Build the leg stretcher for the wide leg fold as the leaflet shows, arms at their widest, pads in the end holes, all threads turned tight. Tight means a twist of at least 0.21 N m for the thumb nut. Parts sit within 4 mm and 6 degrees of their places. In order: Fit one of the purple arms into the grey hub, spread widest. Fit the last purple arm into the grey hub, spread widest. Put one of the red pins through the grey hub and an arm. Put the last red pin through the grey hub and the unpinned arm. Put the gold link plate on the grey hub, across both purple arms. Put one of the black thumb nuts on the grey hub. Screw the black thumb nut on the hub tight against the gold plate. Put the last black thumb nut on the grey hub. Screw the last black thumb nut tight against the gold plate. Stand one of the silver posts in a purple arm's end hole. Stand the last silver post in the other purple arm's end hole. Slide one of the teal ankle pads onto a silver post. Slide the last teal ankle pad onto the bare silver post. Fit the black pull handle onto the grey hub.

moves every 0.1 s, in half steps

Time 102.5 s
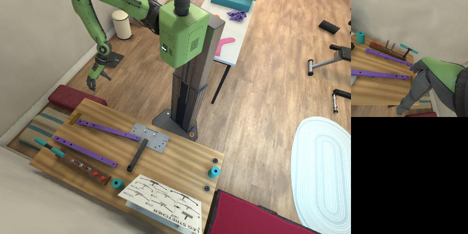C561 R393703411500600500431500428096t515488623i521606624m504606625r487607622e392591462

hold
B500500502
B500500508
B500500517
B500500526
R501500496 B500500535
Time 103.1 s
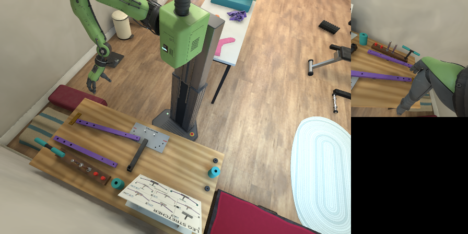C561 R394703408500600500433500426096t515488623i521606624m504606625r487607622e391591457

B500500543
B500500550
B500500556
B500500562
B500500568
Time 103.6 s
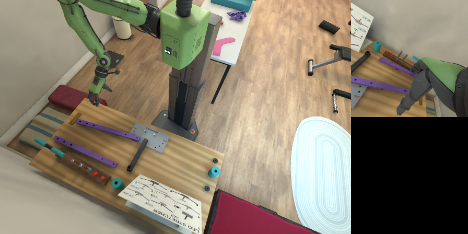C561 R401703387500600500447500415096t515488623i521606624m504606625r487607622e390591433

B500500574
R501498497 B500500578
B500500581
B500500584
B500500586
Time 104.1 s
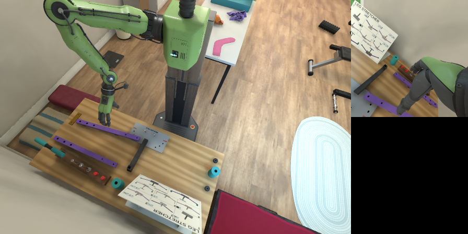C561 R422703355500600500475500403096t515488623i521606624m504606625r487607622e397591398

B500500587
B500500587
B500500586
B500500584
B500500581
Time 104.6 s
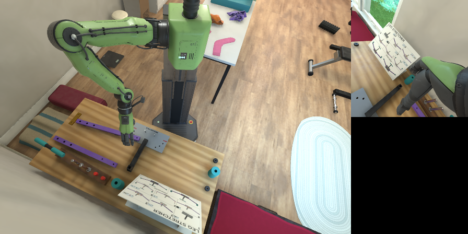C561 R449703332500600500503500400096t515488623i521606624m504606625r487607622e416591364

B500500578
R501500502 B500500574
B500500569
B500500562
B500500556
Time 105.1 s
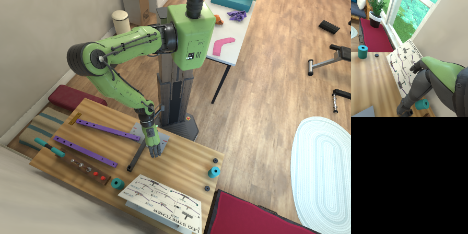C561 R483703318500600500531500405096t515488623i521606624m504606625r487607622e439591341

B500500549
B500500542
R498500501 B500500534
B500500526
B500500517
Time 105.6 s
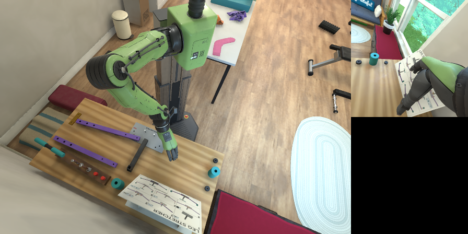C561 R500703315500600500545500411096t515488623i521606624m504606625r487607622e453591331

R498500501 B500500508
hold
hold
R500502500
R500510500e500510500
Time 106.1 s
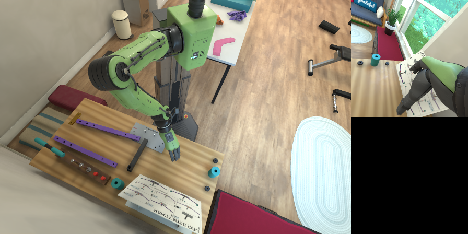C561 R502703315500600500546500411096t515488623i521606624m504606625r487607622e454591330

R502524499e500526500
R503540501e504540499
R501554502e513546496
R500560500e516548492
R502556499e511548494
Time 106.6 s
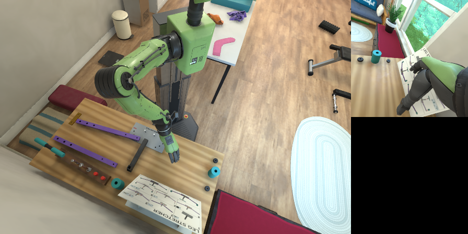C561 R502714315499600501546501411096t515488623i521606624m504606625r487607622e456601330

R503552501e509546497
R503548501e504546499
R501546502e500546500
R500546500e498546501
R500542500e492546503
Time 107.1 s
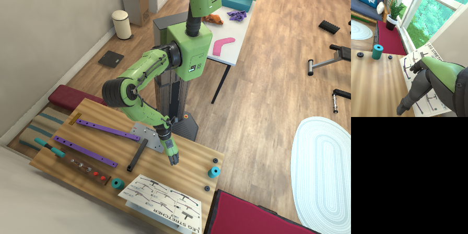C561 R502726315499600501546501411096t515488623i521606624m504606625r487607622e456614329

R502530499e487538506
R501514502
hold
R500498500
hold
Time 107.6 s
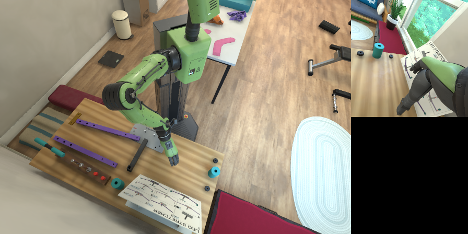C561 R502730315500600500546500411096t515488623i521606624m504606625r487607622e454618330

hold
R484516497508498497500t500504501i500496501m500496500r500496500
R465534495515496493500t500512501i500488501m500488500r500488500
R440554491521496487500t500511501i500487501m500488500r500488500
R425564490523494482500t500513500i500488500m500488500r500488500
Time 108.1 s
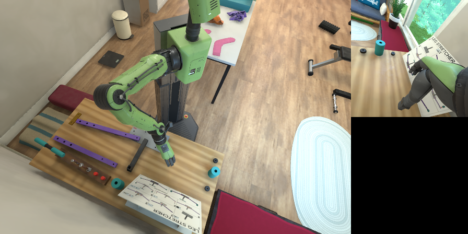C561 R496737314505599509548506412083t515498624i521594626m504596625r488596622e441626335

R416566490522492478500t500512500i500489500m500488500r500488500
R412560496520490478500t500512500i500489500m500488500r500488500
R403556499518490479500t500502500i500500499m500499500r500494500
R393548502517492482500t500511500i500496500m500498500r500495500
R382540506514494485500t500502500i500497500m500496500r500497500
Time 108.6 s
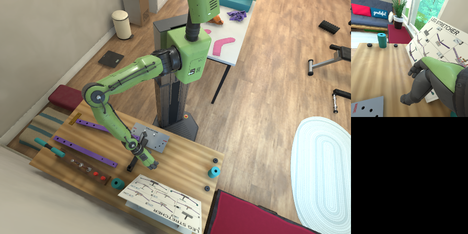C561 R472752313521594527556511418060t515510625i521585625m504586625r488583622e419645350

R373534511511498490500t500504500i500494500m500495500r500497500
R370528515509502495500i500499500m500499500
R370522516508506499500t501513498i500493499m500498499
R370520515506512504500t500499500i500499500m500499500
R370520515503516509500t500507500i500495500m500496500
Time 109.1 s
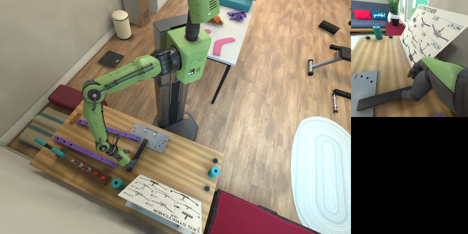C561 R438759317527590534554515417043t516520624i521576625m504581625r488580622e412654361

R372520514501522515500t499494501i500503501m500499501
R370518515499526517500i500502500m500499500
R370516515496530520500i500503500
R370516515494534521500
R370516516491538524500
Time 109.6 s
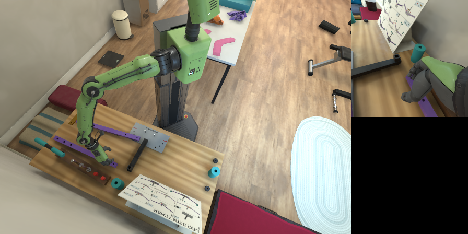C561 R404763320521594526529519406049t515515625i521579625m504579625r488580622e408659370

R371514518489540525500
R373514518487544525500
R375514519485550524500
R388516519484550522500
R405518518484548520500
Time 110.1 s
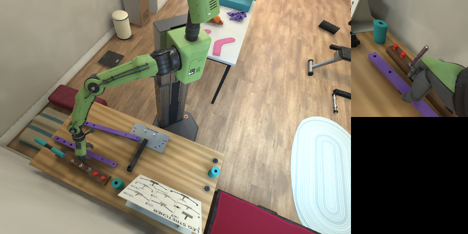C561 R371767325508599509486510401049t515515625i521579625m504579625r488580622e405667382

R430516513487540517500
R455512509491528511500
R478506503494514506500
hold
R499500498500502500500
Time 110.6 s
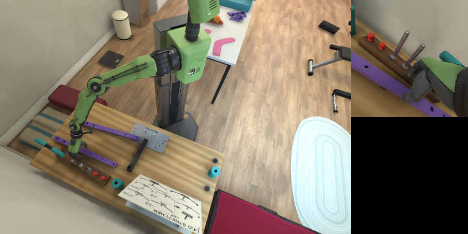C561 R359770326500600500465500407049t515515625i521579625m504579625r488580622e406673386

hold
R500500500500500500500
hold
hold
hold
R499498504502500499500
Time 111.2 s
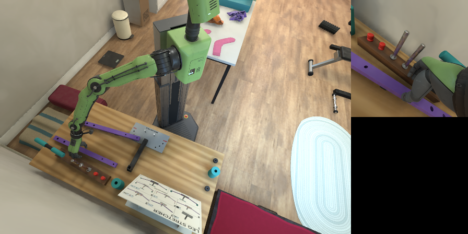C561 R359770326500600500464500407049t515515625i521579625m504579625r488580622e406673386

R496498512504502499500
R494498515
R494498513502502499500
R496498508502502499500
hold
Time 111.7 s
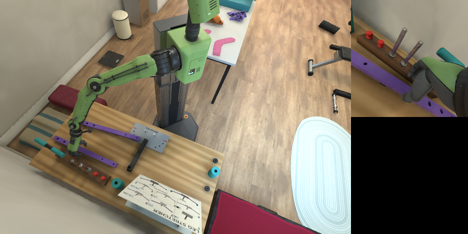C561 R358770329501600502463503407049t515515625i521579625m504579625r488580622e405672386

hold
hold
hold
R500504500
R500518500e500518500
R500534500e500534500
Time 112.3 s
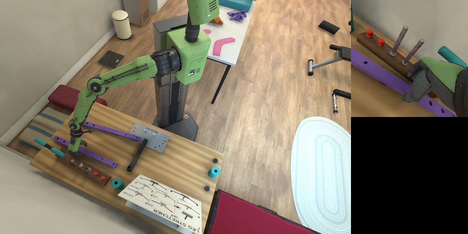C561 R358772329501600503462503407049t515515625i521579625m504579625r488580622e405673386

R500544500e500546500
R500544500e500544500
R500532500e500534500
R500516500e500518500
Rm500505501
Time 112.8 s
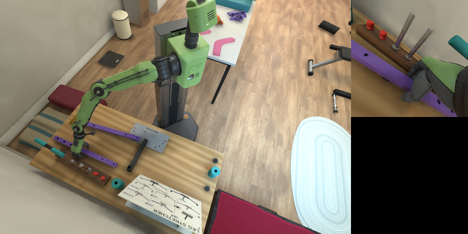C561 R358780329501600502462502407047t515515625i521579625m504575625r488579622e405683386

Rm500506501
Rm500507501
hold
Rm499507501
Rt500506500i500495500m500497501r500495500
Rm500496500
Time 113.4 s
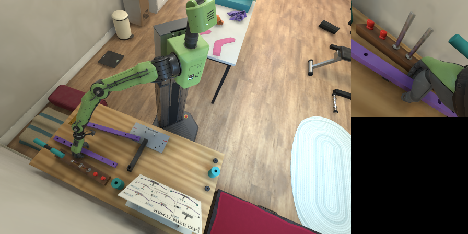C561 R358780329501600502462502407048t515515625i521578625m504578626r488579622e405683386

Ri500495500m500495500r500495500
Rt500505500i500495500m500494500r500495500
Rt500505500i500495500m500494500r500495500
R501498502t500505500i500495500m500494500r500495500
Rt500505500i500495500m500494500r500495500
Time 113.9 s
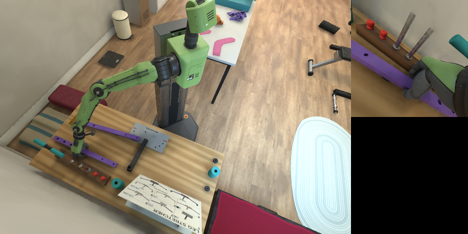C561 R358780329501600502462503407032t515523625i521570625m504570626r488571622e405683386

Rt500506500i500495500m500494500r500495500
Rt500501499i500495500m500499499r500495500
Rt501509498i500496499m500497499r500493500
Rt502523493i500490497m500493497r500497499
Rt504535487i499483494m500489496r500494498
Rt504537485i499482494m500489496r501493498
Ri499481493m501488495r501494498
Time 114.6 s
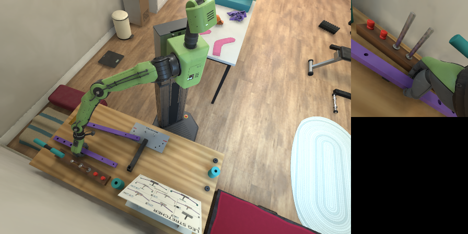C561 R358780329501600503463503407024t515527624i521566625m504566626r488566622e405683386

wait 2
R500496500r500494498
R500486500e500488500
R502470499e500470500
R502452499e499456498
R503444501e499448496
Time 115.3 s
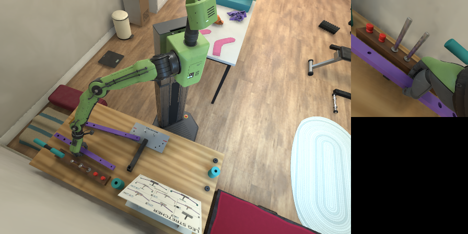C561 R358775329501600503462503407024t517527624i521566625m504566625r487565621e405677386

R503446501e499450498
R502460499e499462498
R502480499t500535485m500489496
hold
hold
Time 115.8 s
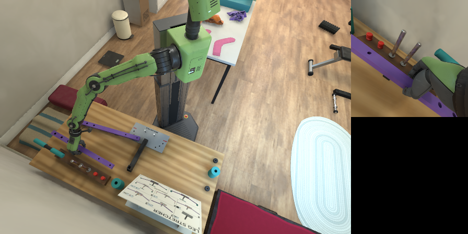C561 R358768329501600503462503407024t517527624i521566625m504566625r487565621e405670386

hold
R500494500
hold
R500488500e499492498
R500476500e499478498
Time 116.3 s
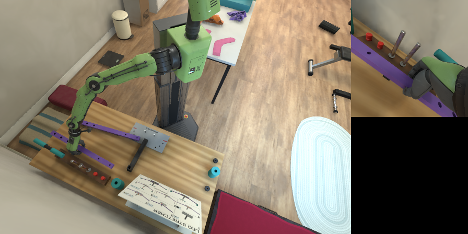C561 R358767329501600503462503407024t516527624i521566625m504566625r487565621e405669386

R501460502e499462498
R503446501t499535485i500480493e499450496
R503436501e498442494
R503438501e497444492
R503444501e499448496
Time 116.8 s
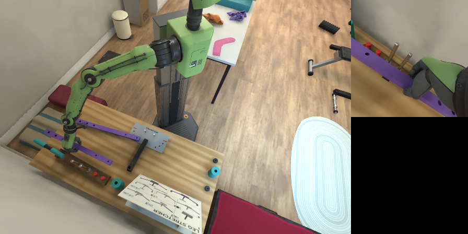C561 R358753329502600504463504407024t515527624i522566625m504566626r487566622e405657385

R503446503e499450498
R503446503e499452498
R503446503e499452498
R503450503e500456500
R503462503e502464506
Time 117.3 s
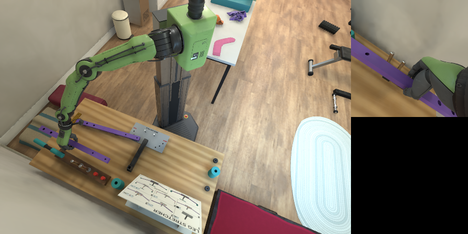C561 R358741329502600503463504407024t515527624i522566625m504566626r487566622e405645385

R503478501
hold
hold
hold
hold
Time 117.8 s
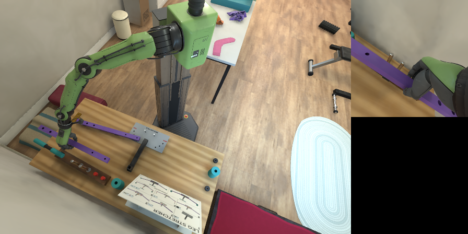C561 R358740329501600503462503407024t515527624i522566625m504566626r487566622e405642386

R490486508498492501500
R478476516498484501500
R470466525498474501500
R473460526500468500500
R484456527500462500500
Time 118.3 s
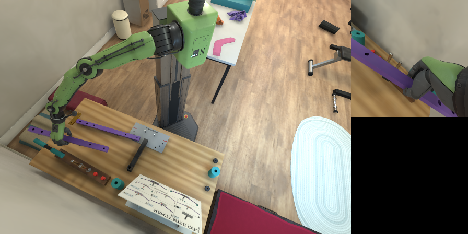C561 R352733334500600502482502402024t515527624i522566625m504566626r487566622e406644387

R498456524500458500500
R509460520500456500500
R517462518500456500500
R522466516499456498500
R526472514499456498500
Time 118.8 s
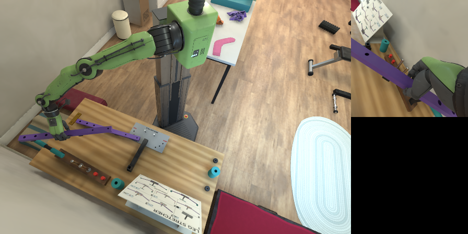C561 R355725339500600501521501402024t515527624i522566625m504566626r487566622e406644386

R533480510497456499500
R541488503495456497500
R551500495497456499500
R559510488503456501500
R569518481504456501500
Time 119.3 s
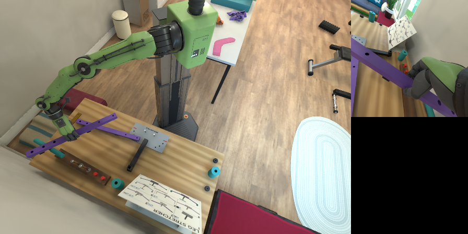C561 R366724339500600500554500416024t515527624i522566625m504566626r487566622e405641385

R578520476504456501500
R586522473502458499500
R588518474500460500500
R590514474500462500500
R590508472499464498500
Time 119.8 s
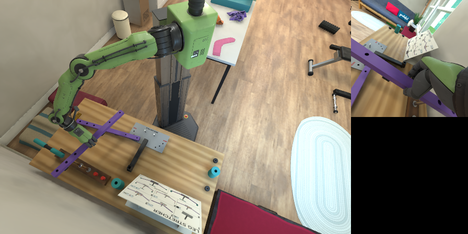C561 R387731332499600502581501442024t515527624i522566625m504566626r487566622e405634378

R590500467499466496500
R589492464496466495500
R586482460496466495500
R581474460496464495500
R576464455496464495500
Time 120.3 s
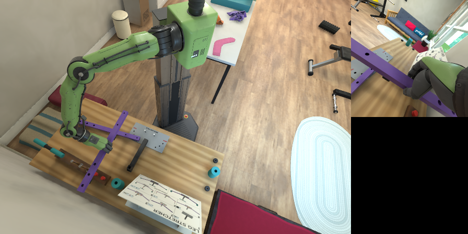C561 R412728321504600500596497474024t515527624i522566625m504566626r487566622e409628367

R571456453496464495500
R565450448495462497500
R560448446496462499500
R562444447496462499500
R566446450495462497500
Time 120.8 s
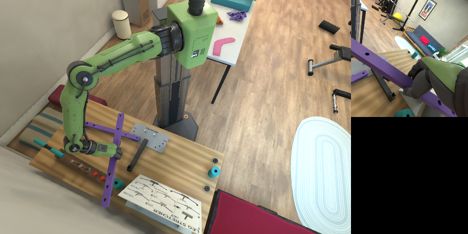C561 R427717309505600498600495504024t515527624i522566625m504566626r487566622e417618352

R571454455498466501500t500535486r501493498
R579464459502474506500
R585474463504484511500
R583482470504492511500
R567490486
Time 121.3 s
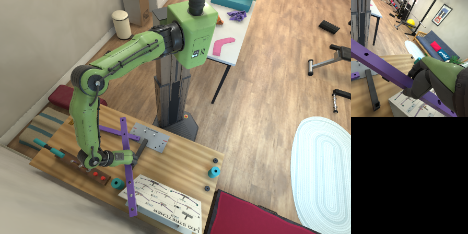C561 R447709299499600500597500525024t514527625i522566625m504566626r488566622e431609339

R544494500497500499500
R520496504
hold
hold
hold
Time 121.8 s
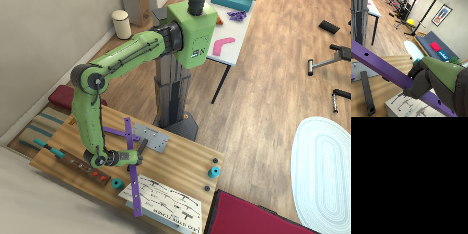C561 R453708299500600499597500525024t515527625i522566625m504566626r488566622e432607338

hold
hold
hold
R502498499
hold
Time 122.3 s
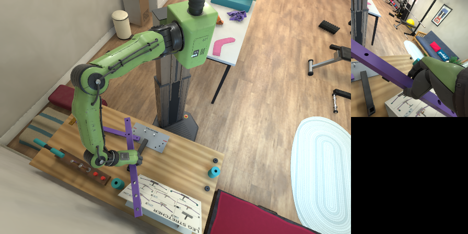C561 R453708299500600499597500525024t515527625i522566625m504566626r488566622e432607338

hold
hold
hold
B500500503
R500498500 B500500511
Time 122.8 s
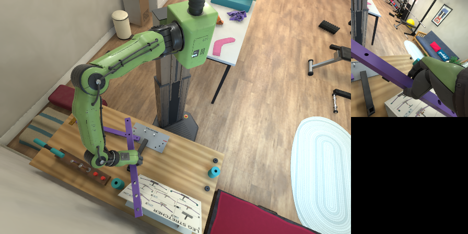C561 R454708299500600499597500525024t515527625i522566625m504566626r488566622e432607338

B500500522
Rt502535486 B500500534
R506496498 B500500545
R506496500500498500500 B500500555
B500500563
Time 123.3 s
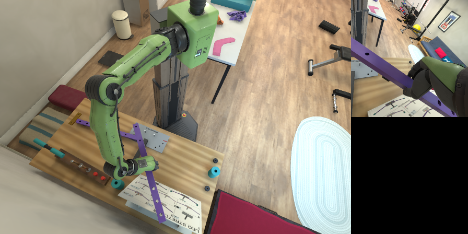C561 R472708292500600499593500538024t515527625i522566625m504566626r488565622e446607328

B500500570
B500500575
B500500579
B500500582
R504496501 B500500583
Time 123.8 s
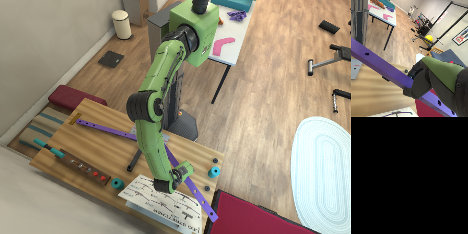C561 R518708286501600499577500564024t515527625i522566625m504566626r488565622e479607314

B500500582
B500500579
B500500574
R498498501 B500500567
B500500559
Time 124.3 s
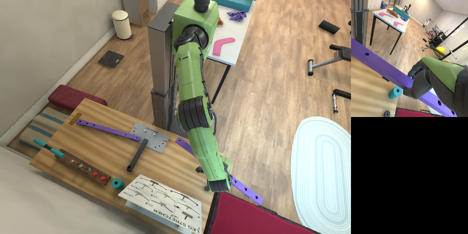C561 R556708292501600499559500581024t515527625i522566625m504566626r488565622e515607309

B500500551
B500500542
B500500530
R497498499 B500500518
B499500506
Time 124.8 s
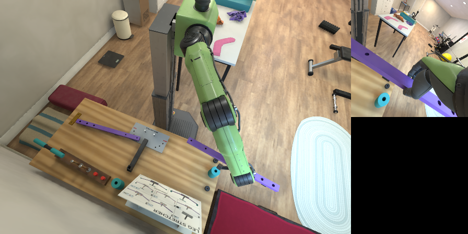C561 R576708299501600499547500588024t515527625i522566625m504566626r488565622e532607310

B491500494
B477500483
B462501471
R486492503499502498500 B450502463
B442502457
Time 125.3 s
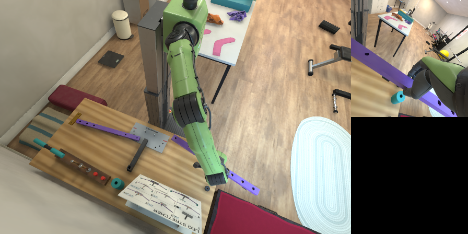C561 R547709299500600500555500583024t515527625i522566625m504566626r488565622e510607313

B439502457
R501496504500500500500 B442502459
B449502463
B460501472
B475501482
